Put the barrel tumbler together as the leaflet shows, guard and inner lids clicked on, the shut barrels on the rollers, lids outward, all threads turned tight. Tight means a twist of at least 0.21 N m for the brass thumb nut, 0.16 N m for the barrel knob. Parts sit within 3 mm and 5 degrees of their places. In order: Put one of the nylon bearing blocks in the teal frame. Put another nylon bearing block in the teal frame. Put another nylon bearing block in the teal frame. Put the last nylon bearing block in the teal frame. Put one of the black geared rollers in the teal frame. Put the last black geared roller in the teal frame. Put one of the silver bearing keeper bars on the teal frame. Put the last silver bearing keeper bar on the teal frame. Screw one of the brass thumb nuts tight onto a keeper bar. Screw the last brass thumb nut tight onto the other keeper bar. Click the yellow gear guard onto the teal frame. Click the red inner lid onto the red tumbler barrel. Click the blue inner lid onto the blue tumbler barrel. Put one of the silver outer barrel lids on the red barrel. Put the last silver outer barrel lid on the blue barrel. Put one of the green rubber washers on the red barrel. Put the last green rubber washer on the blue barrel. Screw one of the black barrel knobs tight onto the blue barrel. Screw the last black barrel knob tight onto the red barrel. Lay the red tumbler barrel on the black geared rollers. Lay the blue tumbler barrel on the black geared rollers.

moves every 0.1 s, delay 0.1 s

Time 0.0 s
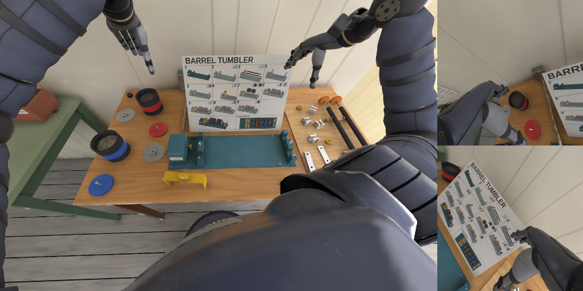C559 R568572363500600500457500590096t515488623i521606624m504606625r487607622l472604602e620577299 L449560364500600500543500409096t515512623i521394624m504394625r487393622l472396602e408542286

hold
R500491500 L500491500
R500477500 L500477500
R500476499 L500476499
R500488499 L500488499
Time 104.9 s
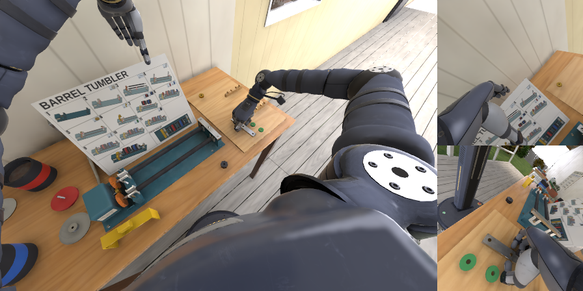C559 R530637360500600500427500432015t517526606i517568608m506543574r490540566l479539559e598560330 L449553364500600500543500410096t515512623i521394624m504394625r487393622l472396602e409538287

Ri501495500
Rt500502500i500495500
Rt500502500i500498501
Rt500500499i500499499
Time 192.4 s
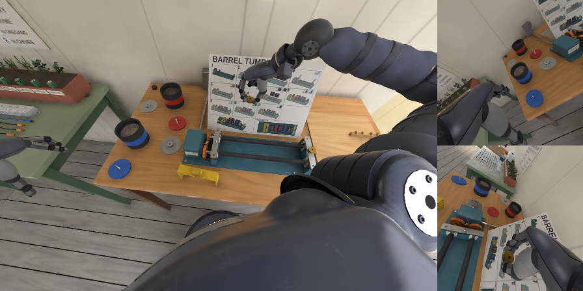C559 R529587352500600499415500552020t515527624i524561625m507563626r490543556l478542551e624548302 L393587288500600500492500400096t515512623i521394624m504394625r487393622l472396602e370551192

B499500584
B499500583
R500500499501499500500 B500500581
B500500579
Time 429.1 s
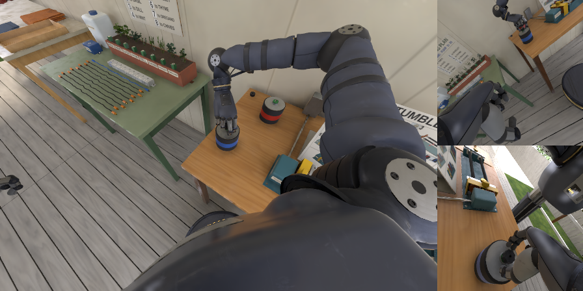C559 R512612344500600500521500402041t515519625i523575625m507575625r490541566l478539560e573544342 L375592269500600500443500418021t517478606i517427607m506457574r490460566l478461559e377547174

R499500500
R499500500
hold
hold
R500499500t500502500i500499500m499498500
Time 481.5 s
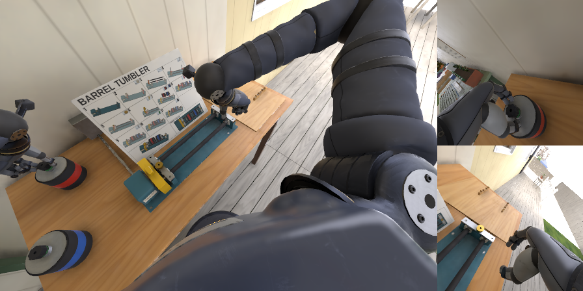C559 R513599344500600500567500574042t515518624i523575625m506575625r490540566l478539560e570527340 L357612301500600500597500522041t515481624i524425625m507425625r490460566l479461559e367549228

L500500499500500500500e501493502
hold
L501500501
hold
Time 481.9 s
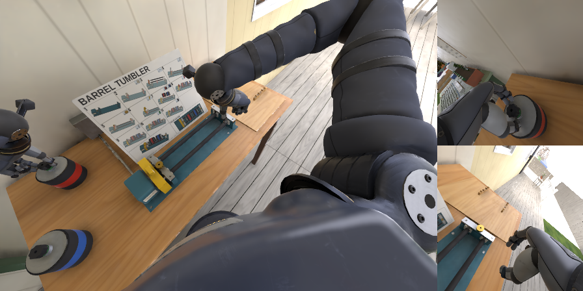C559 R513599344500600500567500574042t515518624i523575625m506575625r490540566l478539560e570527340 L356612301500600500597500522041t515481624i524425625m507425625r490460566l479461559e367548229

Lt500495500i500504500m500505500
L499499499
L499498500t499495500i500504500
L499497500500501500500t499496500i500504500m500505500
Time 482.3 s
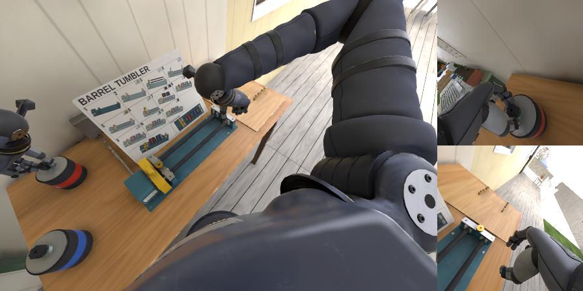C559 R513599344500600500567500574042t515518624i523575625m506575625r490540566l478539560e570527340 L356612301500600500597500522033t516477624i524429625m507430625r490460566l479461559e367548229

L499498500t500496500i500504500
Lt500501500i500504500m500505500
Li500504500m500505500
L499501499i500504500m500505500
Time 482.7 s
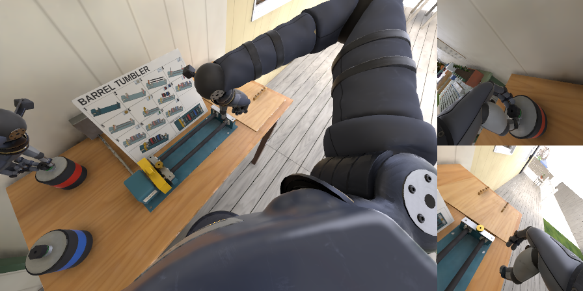C559 R513599344500600500567500574042t515518624i523575625m506575625r490540566l478539560e570527340 L356611301500600500598500521028t515477625i524434625m507435625r490460566l479461559e367547228

Li500504500m500505500
L501502500i500504500m500499500
L501503500500510500500i500504500
L500503500500532500500t501492499i500501500m499504499
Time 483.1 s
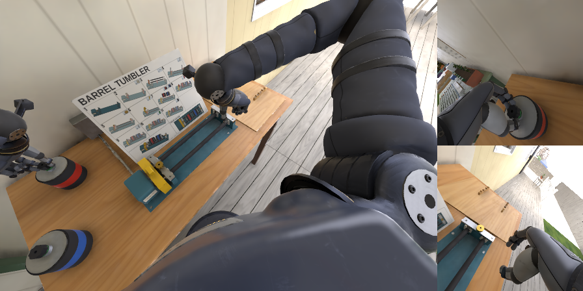C559 R513599344500600500567500574042t515518624i523575625m506575625r490540566l478539560e570527340 L356612301500600500598500520026t515478625i524437626m507437625r490460566l479461559e367548228

L500501500500550500500t501485497i499505498m499508498r500499498l500500498
L501499500500556500500t501478494i498509496m499511496r500500497l501500497
L501499500500555500500i498510496r500500497
L500499500501550500500i498511496m500511495r500500497l501499498
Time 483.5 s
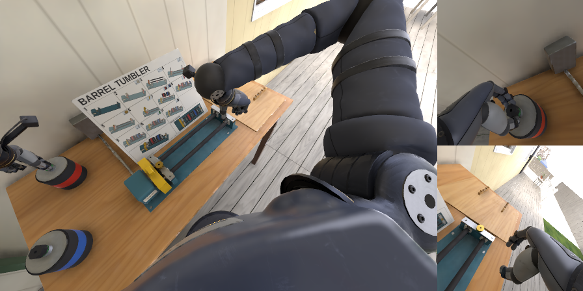C559 R513599344500600500567500574042t515518624i523575625m506575625r490540566l478539560e570527340 L356612302500600499587500450021t517474624i524437625m506438625r490460563l479461557e366549213

L501499499501545500500r500500497l501499498
L501499499501541500500t499481495m500511496l500500498
L500499499501538499500r500500497l500500498
L499499499500535499500
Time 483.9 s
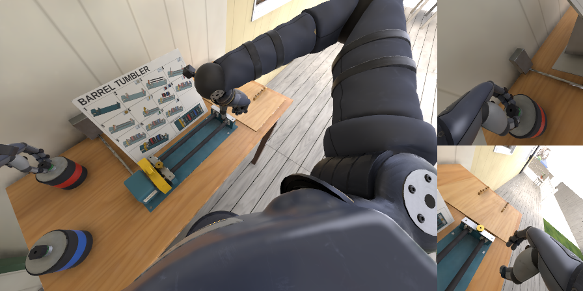C559 R513599344500600500567500574042t515518624i523575625m506575625r490540566l478539560e570527340 L357612302500600499537500407021t517474624i524437625m506438625r490460560l479460555e368550200

L499499499500534500500t498481494r500499497l500499498
L499499499501535500500
L499499500501535500500
L498499500500536500500t497480494i499511497r500499499l500499499
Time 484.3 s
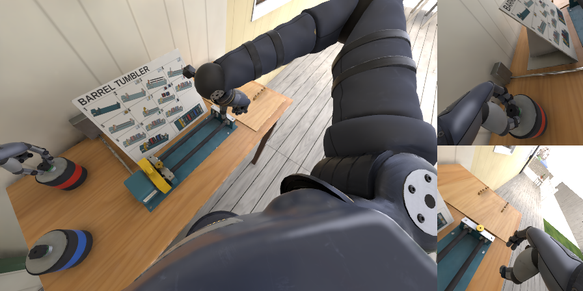C559 R513599344500600500567500574042t515518624i523575625m506575625r490540566l478539560e570527340 L357612301499600500486500401021t517475624i524437625m506439625r490459557l478459552e367550201

L499499501500542499500
L499500501500549499500
L500500502500554499500i498509497r499499499l500500499
L501499503500557500500
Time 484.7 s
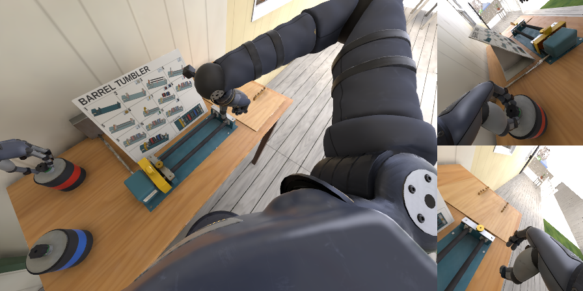C559 R513599344500600500567500574042t515518624i523575625m506575625r490540566l478539560e570527340 L356612301499600500428499431021t515475624i525438625m506439625r490458557l478458551e366553213

L501500503500558500500
L502500503499558499500
L502500502499558499500e517495561
R501500501 L502500503499559500500
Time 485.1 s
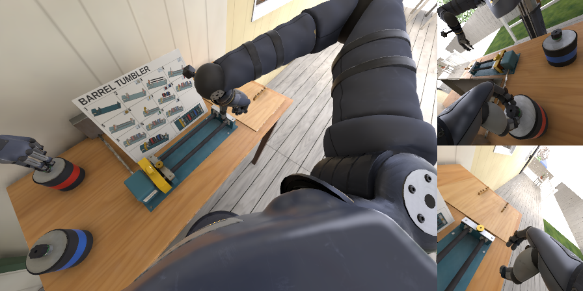C559 R513599344500600500567500574042t515518624i523575625m506575625r490540566l478539560e570527340 L356612301500600501400500510021t516475624i524438625m506440625r490458556l478458551e370556238

L502500503499559501500e517492539
L502500502499556500500e512487527
L501500502499538499500
L501500501499516500500
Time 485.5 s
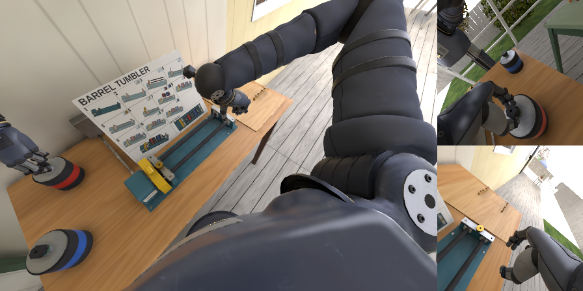C559 R513599344500600500567500574042t515518624i523575625m506575625r490540566l478539560e570527340 L356612301500600501439499580021t515475624i524438625m506439625r490458556l478458551e376551254

hold
R499500500
R500500500
Lt498485496i499506498m500507496
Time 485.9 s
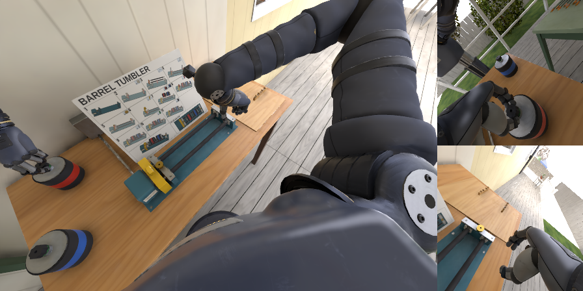C559 R513599344500600500567500574042t515518624i523575625m506575625r490540566l478539560e570527340 L356612301499600500445500583021t515475624i524438625m506439625r490458556l478458551e377550255

Lt499496499i500502499m500502499
Lt500501500i500499500m500499500
Lt500502500i500498500m500498500
L502500501500494500500t499503500i500496500m500496500
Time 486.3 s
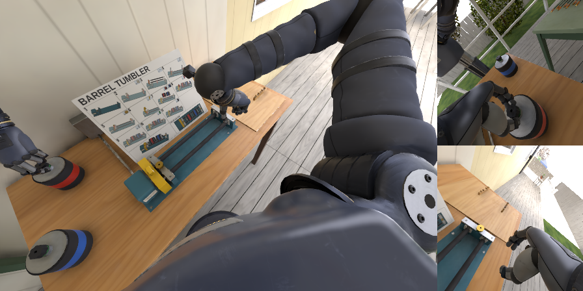C559 R513599344500600500567500574042t515518624i523575625m506575625r490540566l478539560e570527340 L356612301499600500445500583025t516477625i525437625m506439625r490458556l478458551e376550255

L502500501500473500500t499503500i500495500m500494500
L501500500500453500500t499507500i499490500m500488500r500502503l500501501
L500500499500444500500t500504500r500502506l501502505
L499500499501442500500t499500500r500501505l501501504
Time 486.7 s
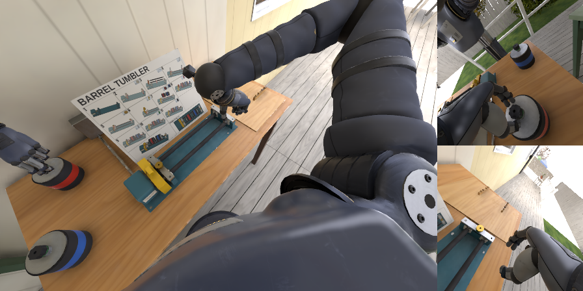C559 R513599344500600500567500574042t515518624i523575625m506575625r490540566l478539560e570527340 L357612301499600500412499548039t515483625i524429625m506429625r490459558l478459551e375552252

L499499499501442500500t500498500r500500503l501502504
L500498500501443499500r500500502l501501504
L501498501501443499500r500500502l500501504
L501499500501443500500t501498500r500500502
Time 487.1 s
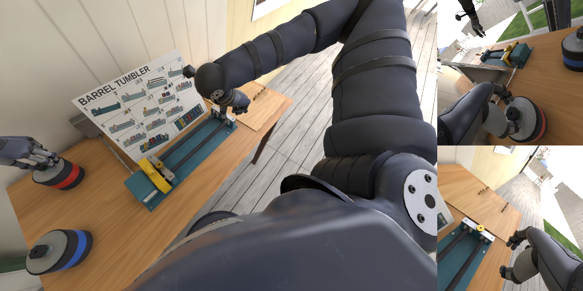C559 R513599344500600500567500574042t515518624i523575625m506575625r490540566l478539560e570527340 L356613302499600499406499465042t515483625i524426625m506425625r490459563l479461557e368555231

L500499500501445500500r500500502
L500499500501449500500r500500502
L501500500501455500500
L501499500502461500500
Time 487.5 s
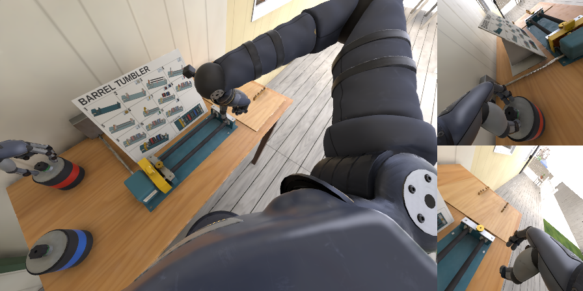C559 R513599344500600500567500574042t515518624i523575625m506575625r490540566l478539560e570527340 L356612302500600498460498408041t515481625i524425625m506425625r490459565l478461559e367553209

L500499500502465500500
L500500500501466500500
L501500500500465500500
L501500500500465500500
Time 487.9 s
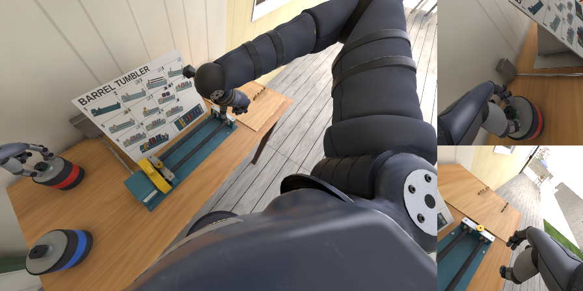C559 R513599344500600500567500574042t515518624i523575625m506575625r490540566l478539560e570527340 L356612301500600500513500401040t515481625i524425625m506425625r490459565l478461559e368552200

L500500501500464500500
L499500501500460500500
L499500500500457500500
L499500500500452500500
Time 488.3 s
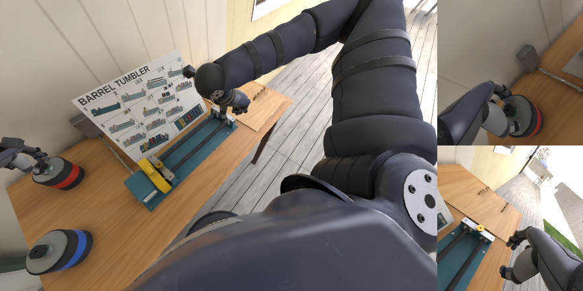C559 R513599344500600500567500574042t515518624i523575625m506575625r490540566l478539560e570527340 L356612301500600500565500424040t515481625i524425625m506425625r490459565l478461559e368552201

L500500500499447500500
L500500500499444501500
L500500500499443501500
L501500500499457500500
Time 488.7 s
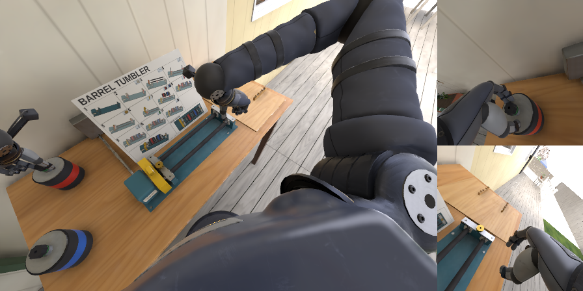C559 R513599344500600500567500574042t515518624i523575625m506575625r490540566l478539560e570527340 L356612301500600501600500493040t515481625i524425625m506425625r490459565l478461559e366555217

L501500499499480500500e501477524
hold
Le501482505
Le501491504
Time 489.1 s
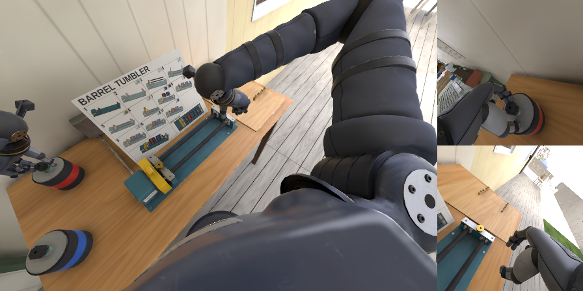C559 R513599344500600500567500574042t515518624i523575625m506575625r490540566l478539560e570527340 L356612301499600501598501521041t515481625i524425625m506425625r490459565l478461559e367550228

hold
hold
Lt500499500m500501500
L498499499t500495500i500504500m500505500
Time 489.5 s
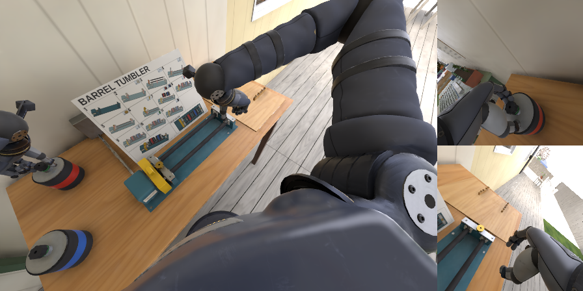C559 R513599344500600500567500574042t515518624i523575625m506575625r490540566l478539560e570527340 L356612301499600500598500521041t515481625i524425625m506425625r490459565l478461559e367550228

L496498499
L495497499t500495500i500504500m500505500
L495497500500501500500t500495500i500504500m500505500
L497499500t499495500i500504500m500505500
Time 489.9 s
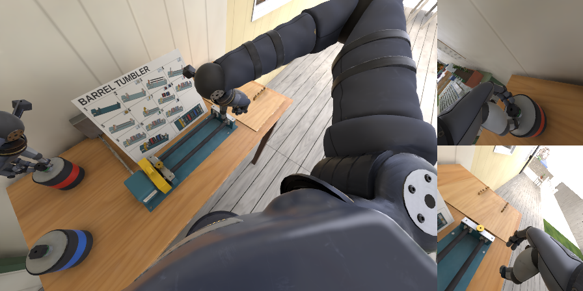C559 R513599344500600500567500574042t515518624i523575625m506575625r490540566l478539560e570527340 L354611301500600500598500521030t516476625i524430625m506430625r490459565l478461559e367550227

Lt499500500i500504500m500505500
L499501499t500500499i500504500m500505500
Li500504500m500505500
L499502500i500504501m500500499
